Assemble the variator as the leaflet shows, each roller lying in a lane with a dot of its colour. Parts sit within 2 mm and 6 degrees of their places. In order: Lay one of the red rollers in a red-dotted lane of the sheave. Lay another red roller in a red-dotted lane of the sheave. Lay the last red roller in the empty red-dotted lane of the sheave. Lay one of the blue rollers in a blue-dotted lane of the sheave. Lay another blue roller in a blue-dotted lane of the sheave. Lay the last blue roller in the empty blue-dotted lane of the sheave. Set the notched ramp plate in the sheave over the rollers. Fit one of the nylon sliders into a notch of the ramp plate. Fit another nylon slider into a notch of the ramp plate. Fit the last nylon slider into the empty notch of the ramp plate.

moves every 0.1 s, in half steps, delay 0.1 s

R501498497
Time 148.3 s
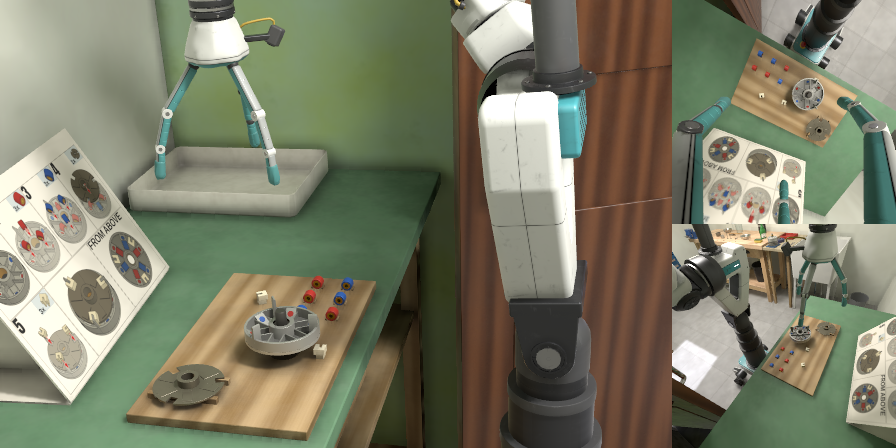C524 R459611561500600500471500404175t500404700i583548700m417548700e520526626

B498502498
B492508493
B484517485
B475526478
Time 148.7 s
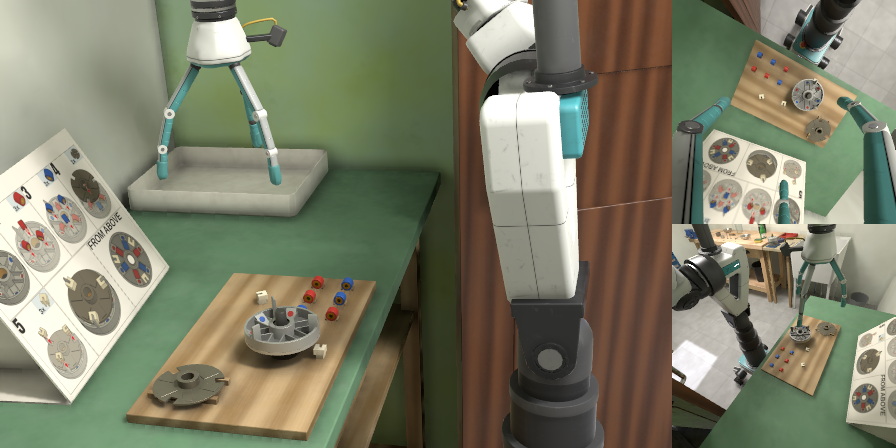C524 R461611562500600499470499405175t500404700i583548700m417548700e522526625

B468534472
B462540466
B458545461
B454548458
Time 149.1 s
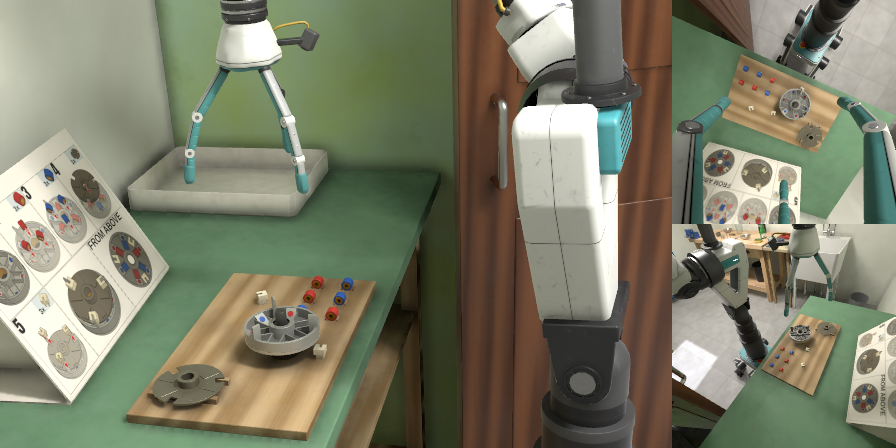C524 R473611552500600500462500408175t500404700i583548700m417548700e536525611

B452550457
B452550456
B454549457
B457546460
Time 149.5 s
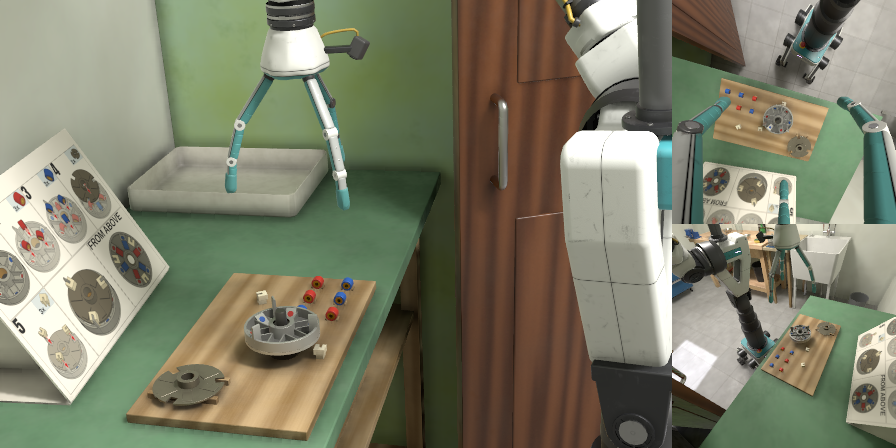C524 R488611537500600500451500413175t500404700i583548700m417548700e558526589

B461542464
B466536469
B472529475
B480521482
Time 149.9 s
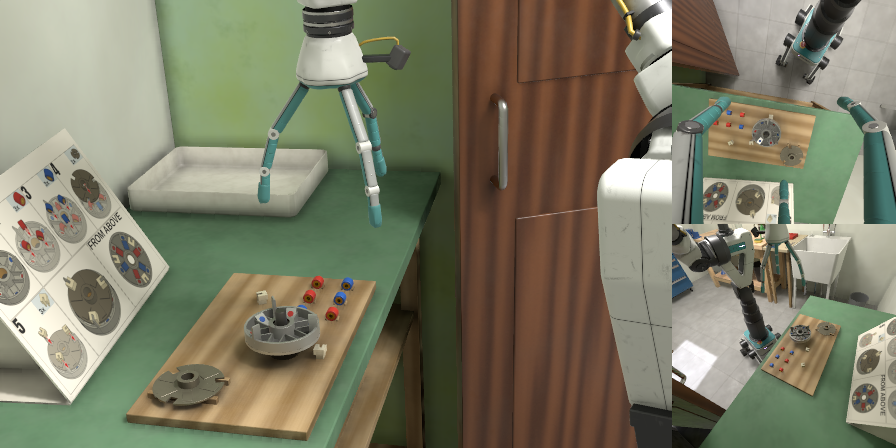C524 R499611525500600500442500418175t500404700i583548700m417548700e576526569

B488512489
hold
hold
hold
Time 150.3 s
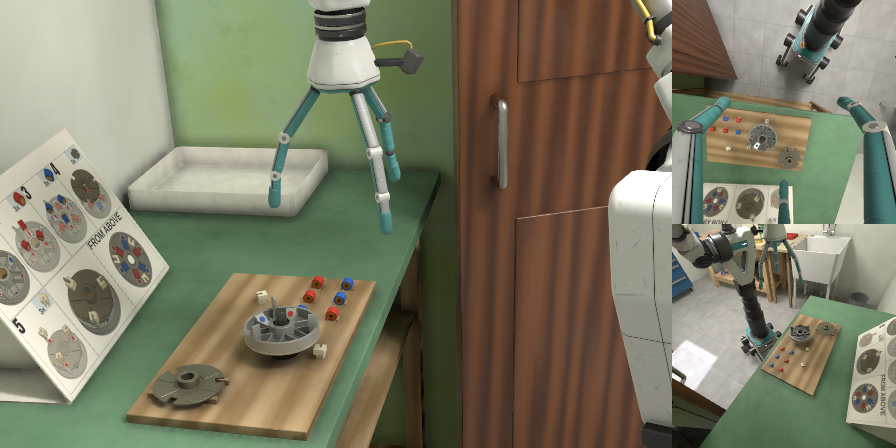C524 R502611521500600500440500420175t500404700i583548700m417548700e582526561

hold
hold
hold
hold
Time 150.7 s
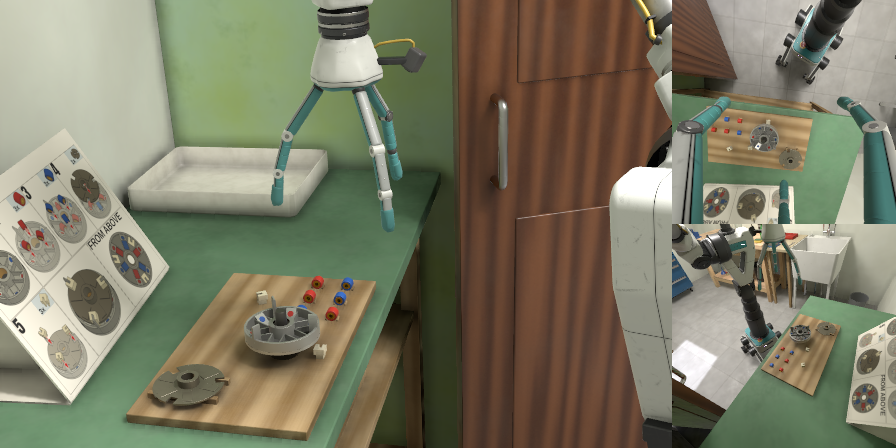C524 R502611522500600499440499420175t500404700i583548700m417548700e582526562

hold
hold
hold
R499502503500498500500t500501500i499499500m501499500
R498508510500496500500t500507500i494497500m506497500
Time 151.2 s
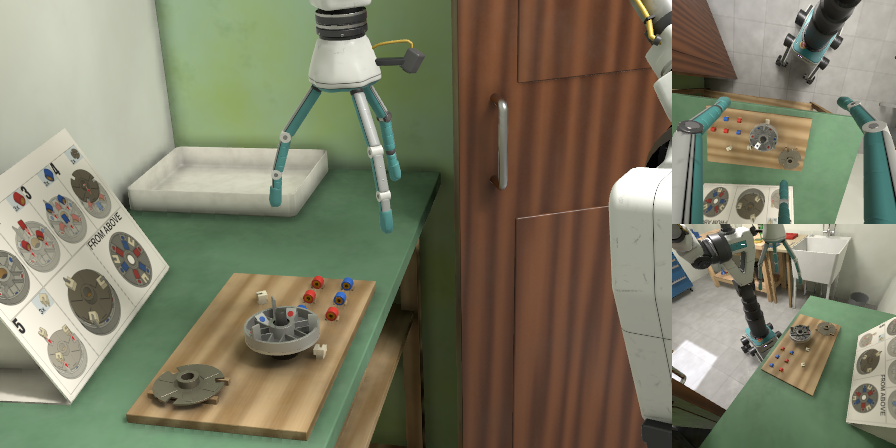C524 R502611522500600500440500420175t500404700i583548700m417548700e581526561

R497518519500494500500t500512500i490494500m510494500
R496528526500490500500t500511500i490495500m510495500
R494538531500486500500t500511500i491495500m509495500
R492546536500482500500t500511500i491495500m509495500
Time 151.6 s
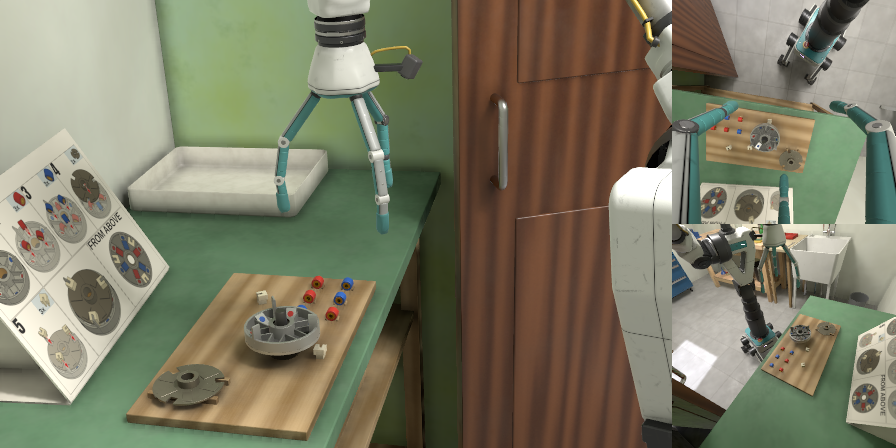C524 R501615525500600499443500418152t500417700i571541700m429541700e581528563

R491552543500478500500t500511500i491494500m509494500
R491556548500472500500t500511500i491494500m509494500
R489560549503468501500t500511500i491494500m509494500
R489562549503466501500t500511500i490495500m510495500
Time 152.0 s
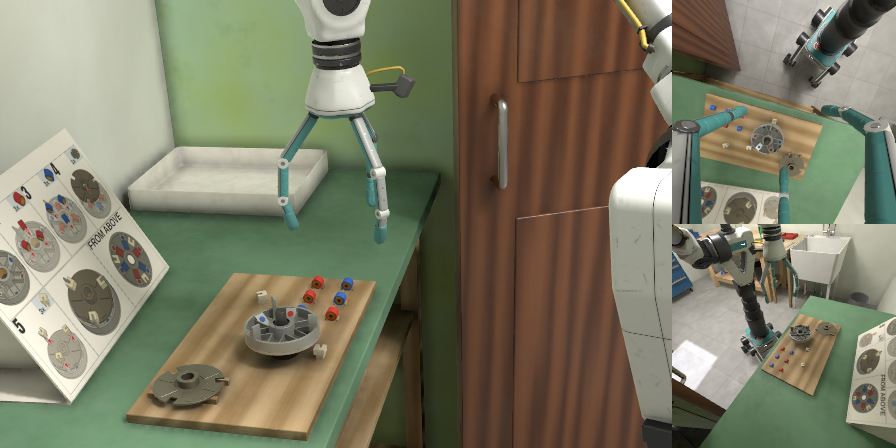C524 R500623533500600499455499411123t500433700i560534700m440534700e580533568

R489562549503466501500t500511500i490495500m510495500
R491562548500464500500t500511500i490495500m510495500
R491562548500464500500t500511500i490494500m510494500
R489562549500462500500t500512500i490494500m510494500
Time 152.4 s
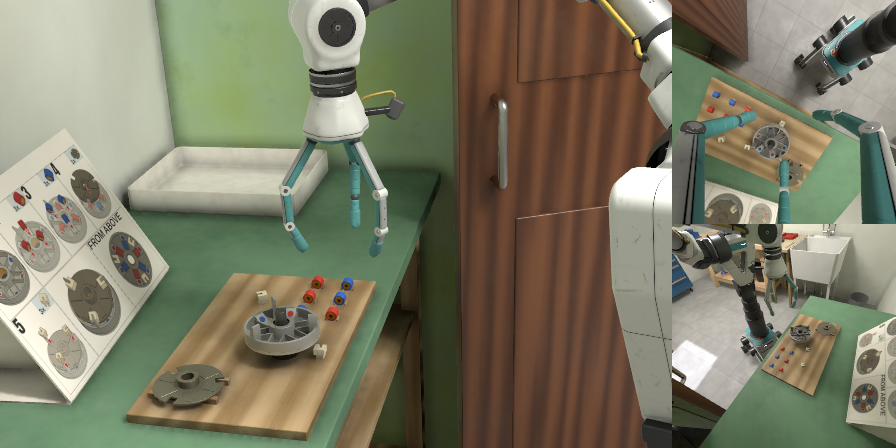C524 R498634541500600500474500403094t500448700i547527700m453527700e578541574

R489562549501462502500t500512500i490494500m510494500
R491562548501462502500t500512500i490494500m510494500e495542524
R491562548503464501500t500512500i489494500m511494500e495542522
R491562548502466499500t500513500i489494500m511494500e495544522
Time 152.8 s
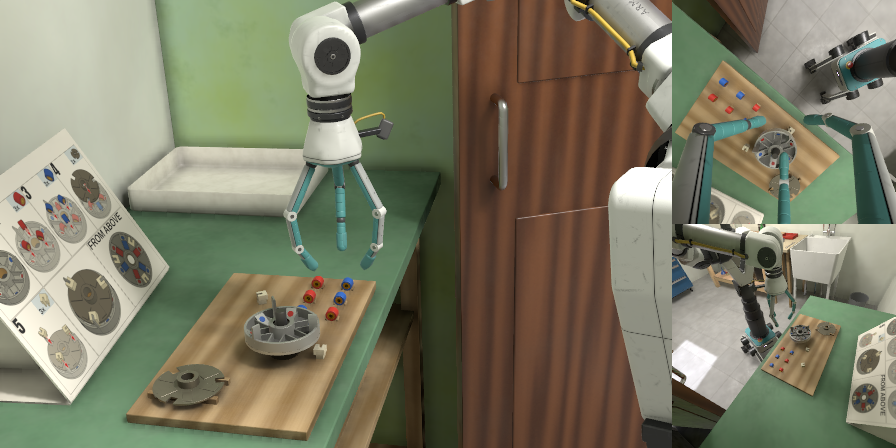C524 R496645550500600499496499400063t500464700i534519700m466519700e577548579

R491564548502468499500t500513500i489494500m511494500e493550523
R491564548500470500500t500506500i489493500m511493500e494560527
R492560545501472502500t500506500i495497500m505497500e498568529
R492554541501476502500i495497500m505497500
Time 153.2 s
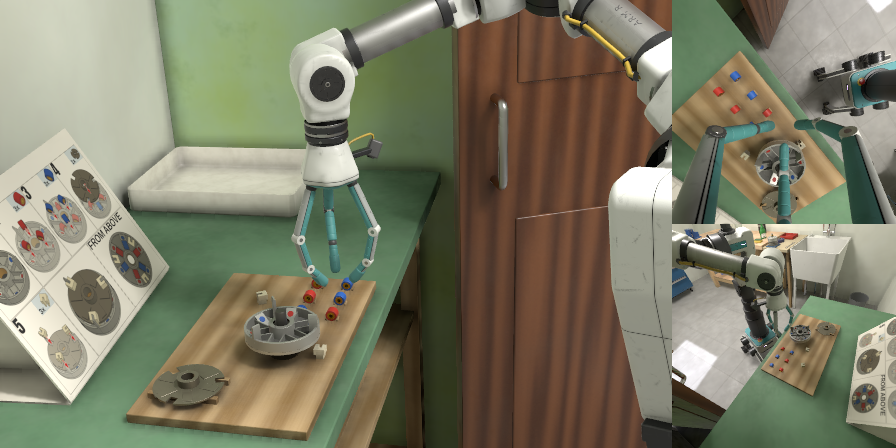C524 R494656558500600500514500401032t500477700i520511700m480511700e576556582

R493546534501482502500t500511497i488493496m512493496
R494538527500486500500t500501500i498499500m502499500
R496530519
R496522515502494499500
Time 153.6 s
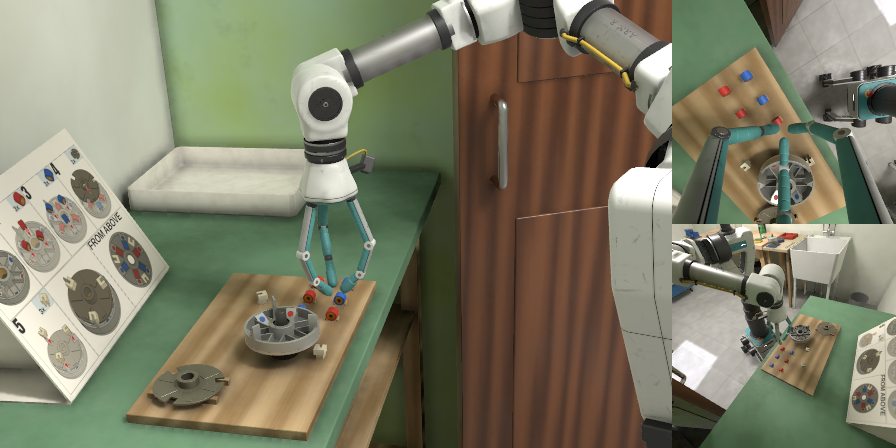C524 R493664564500600499525499403019t500484699i513508699m487508699e576564586

R497514508
R499508503
hold
hold
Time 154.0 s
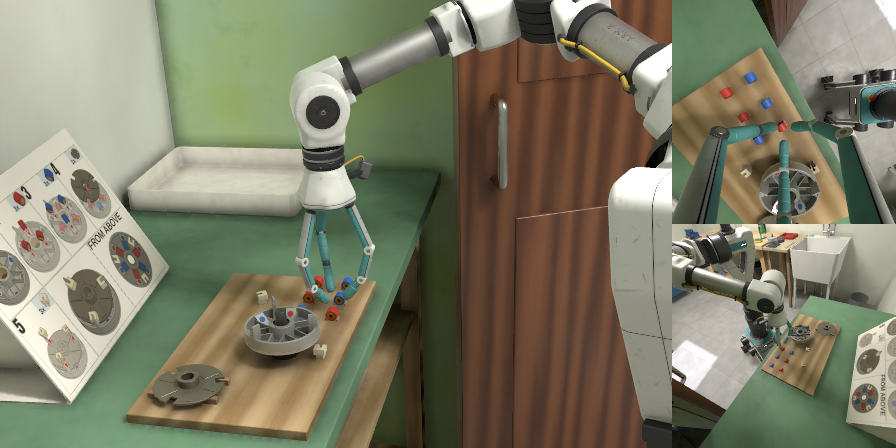C524 R493667566500600500527500404025t500482700i516509700m484509700e575566586

hold
hold
hold
R500496496
R499494494
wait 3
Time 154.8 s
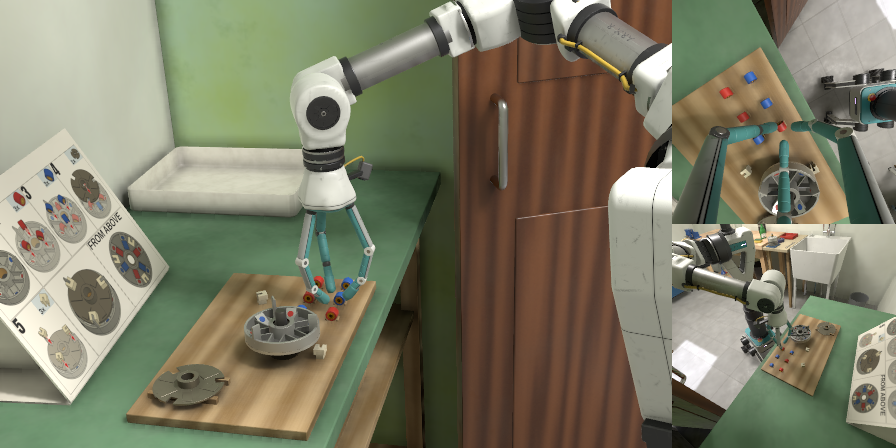C524 R493667566500600500527500404025t500482700i516509700m484509700e575566586

hold
R503514497
R504528498499498503500
R504538498
R503534501
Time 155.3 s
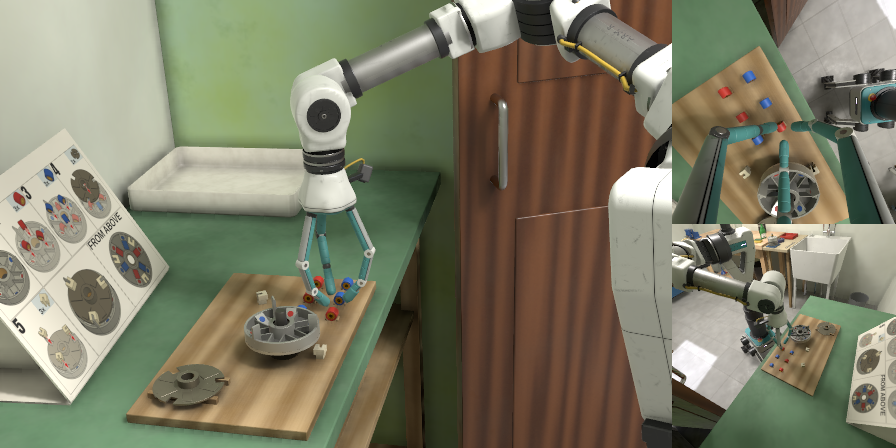C524 R493668566500600500527500404025t500482700i516509700m484509700e575567586

R502522499500500500500
R501514497t500504500i497498500m503498500
Rt500506500i495497500m505497500
Rt500502499i498499499m502499499
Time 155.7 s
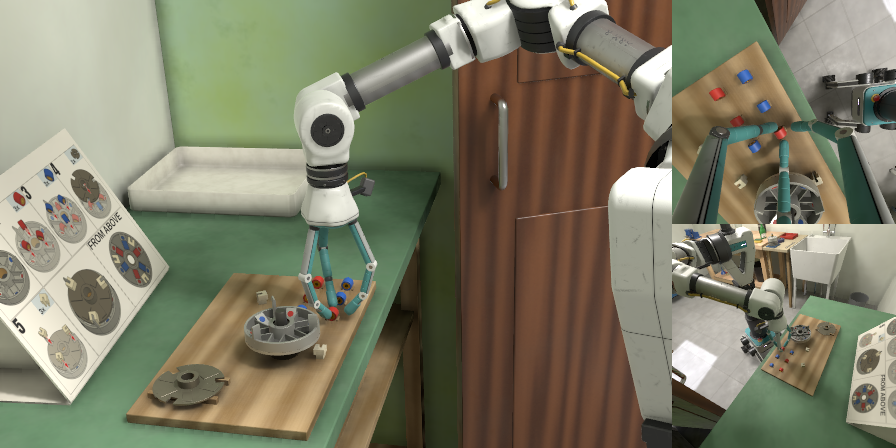C524 R493673566500600500527500404023t500483700i516509700m484509700e575570587

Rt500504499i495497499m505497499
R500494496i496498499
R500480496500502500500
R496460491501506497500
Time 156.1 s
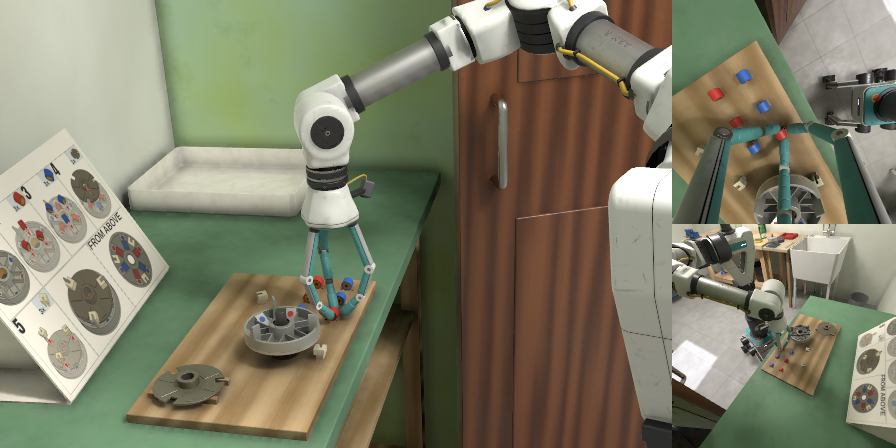C524 R493674566500600500527500404013t500487699i510506699m488508700e574570587

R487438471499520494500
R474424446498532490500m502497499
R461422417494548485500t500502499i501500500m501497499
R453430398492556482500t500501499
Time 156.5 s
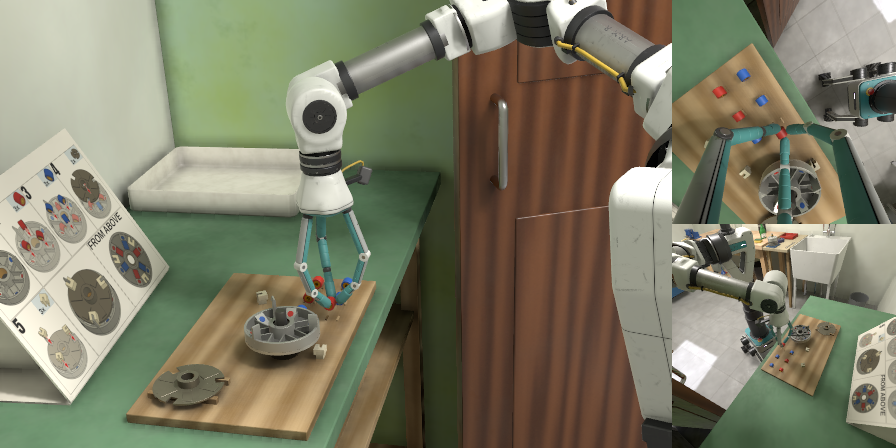C524 R491666563502600499519499402012t500487699i509505699m489508700e572566584

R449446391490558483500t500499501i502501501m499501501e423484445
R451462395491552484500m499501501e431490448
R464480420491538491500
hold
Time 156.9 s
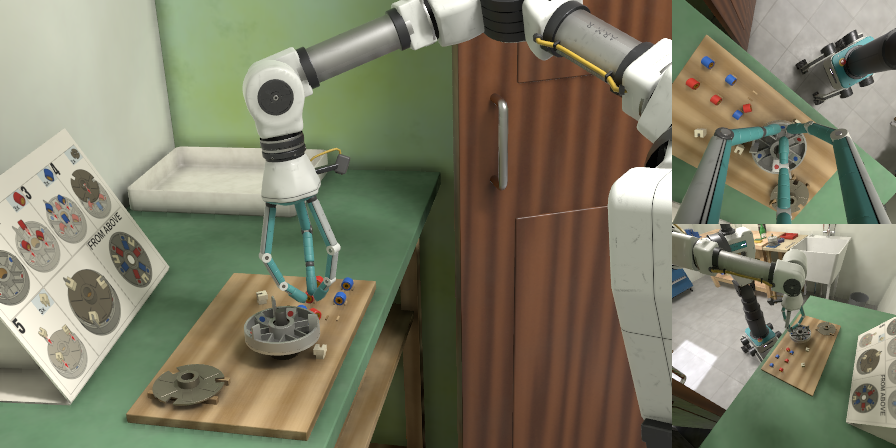C524 R484656546511599492487493401012t500488700i511506699m489506700e560562575

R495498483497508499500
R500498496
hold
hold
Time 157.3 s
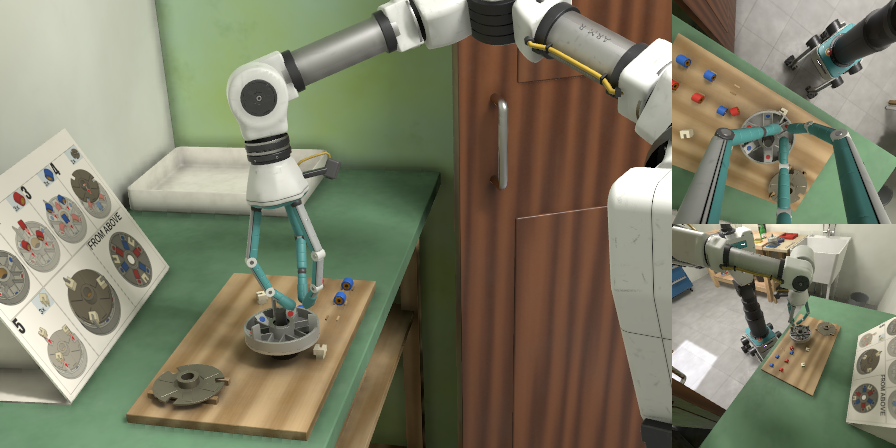C524 R481655540512599489478492403012t500488700i511506700m489506700e557562573

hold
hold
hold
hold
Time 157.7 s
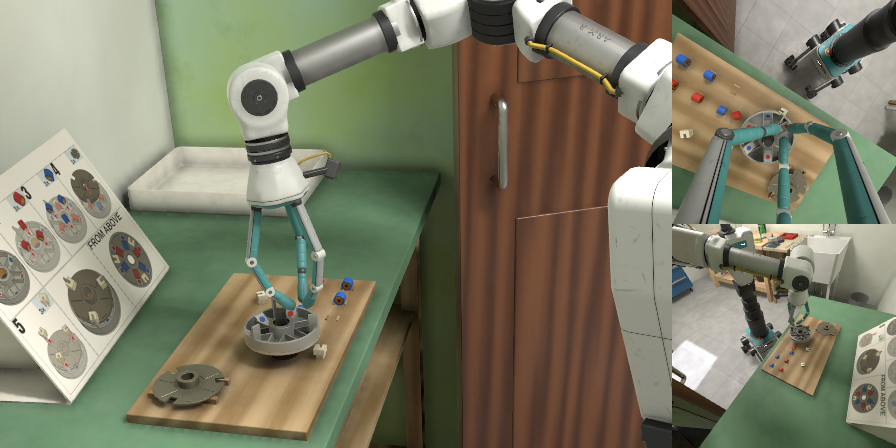C524 R481655540512599489478491403012t500488700i511506700m489506700e557562573

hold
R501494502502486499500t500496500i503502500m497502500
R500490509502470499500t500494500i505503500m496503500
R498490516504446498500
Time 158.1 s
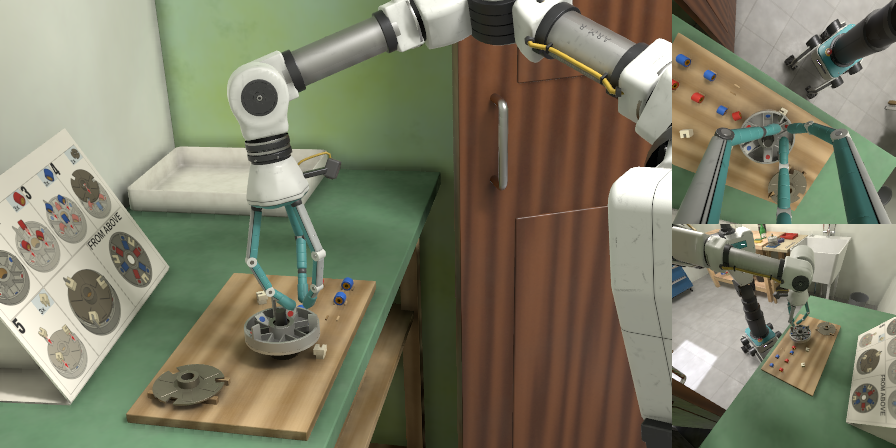C524 R482655540512599489479492403014t500486700i512507700m488507700e556562573

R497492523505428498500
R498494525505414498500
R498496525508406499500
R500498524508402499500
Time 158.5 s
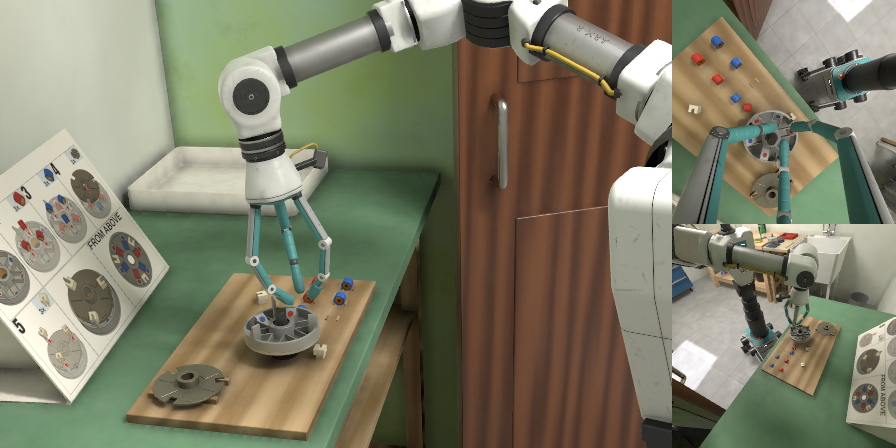C524 R481654544516599496515494401023t500482700i516509700m485509700e554563571

R501500522507400501500
R503500521507400501500e506496504
R503502521507400501500e515492509
R502502519506400504500e522492514
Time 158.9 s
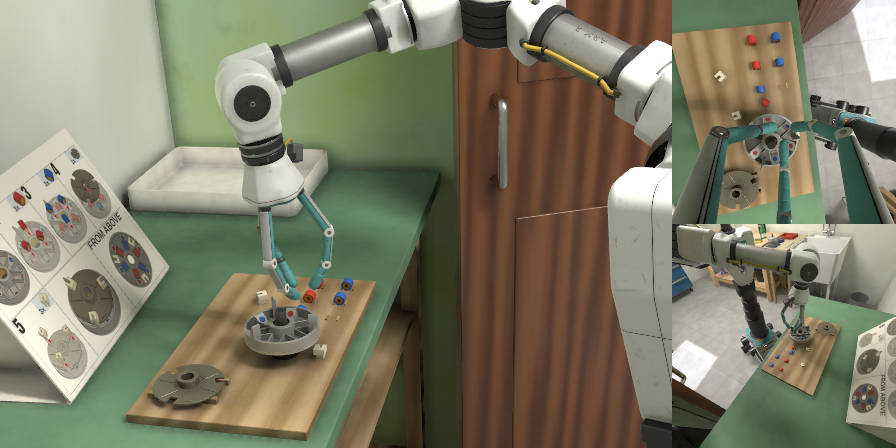C524 R481654549514599509565497424023t500482700i516509700m485509700e554563571

R504504518506400504500e529496522
R504506518504400505500e536498528
R504506520504400505500e543502533
R504506520504400505500
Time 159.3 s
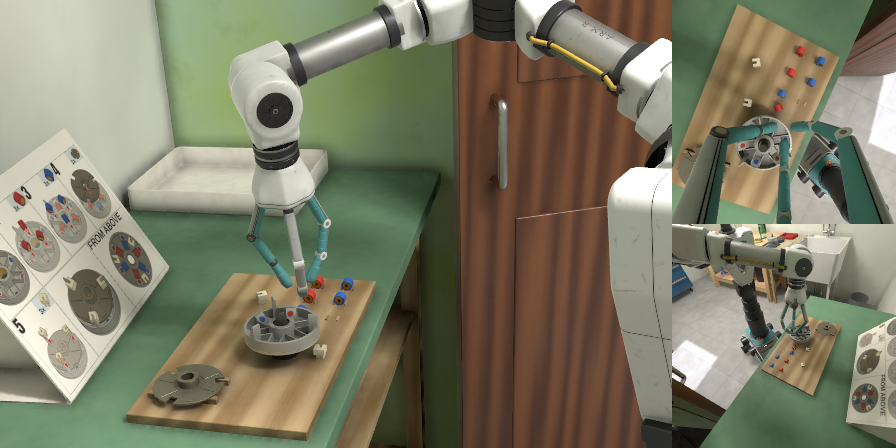C524 R481655554504598517596501472023t500482700i516509700m485509700e558561574

R504508520503400507500
R505510522501400508500
R504510520501400506500
R505512522499400507500
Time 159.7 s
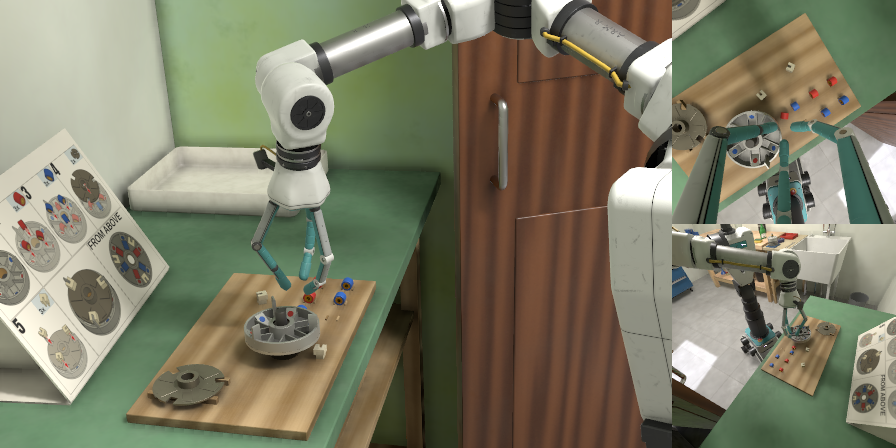C524 R481657557490598518596504529023t500482700i516509700m485509700e566563580

R503514521499400507500
R503516521498400505500e560548541
R503518521498400505500e550548535
R502520519496400506500
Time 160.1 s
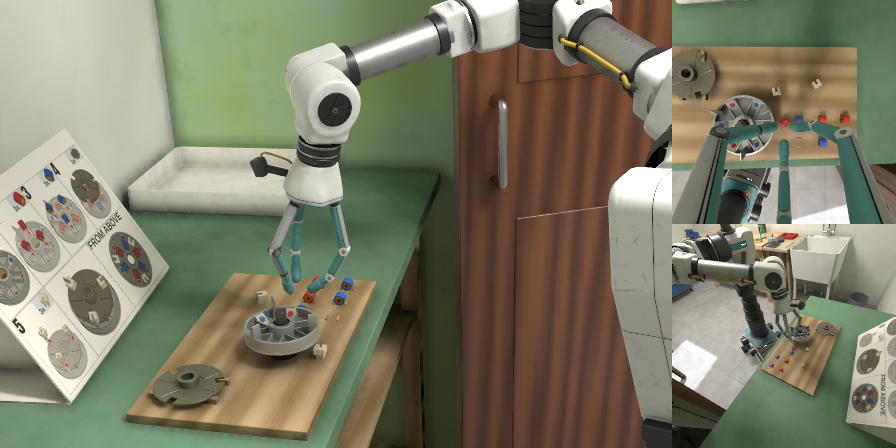C524 R480660561479597508565508576023t500482700i516509700m485509700e576570588

R499524518495400504500
R499528518493402505500
R498530514495406504500
R500528509495420504500
